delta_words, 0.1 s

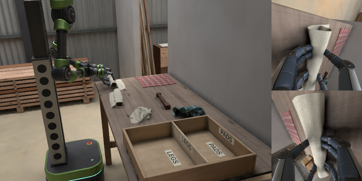R -225 637 1941, 67 71 23, -71 70 -9, 29, tips 0 -27 146, 12 18 147, -12 20 148. L -249 637 2049, 70 71 8, 68 -69 23, 27, tips 0 25 145, 12 -18 147, -12 -20 148. Base. Camera 685, -2 35 94, 100 4 0

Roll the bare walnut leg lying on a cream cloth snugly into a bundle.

R left 8 down 8 near 2 tipaway 0 close 15t500517494i500487496m500485495 L left 9 down 8 near 3 tipright 1 close 15t500485495i500513495m500515495 B500500500
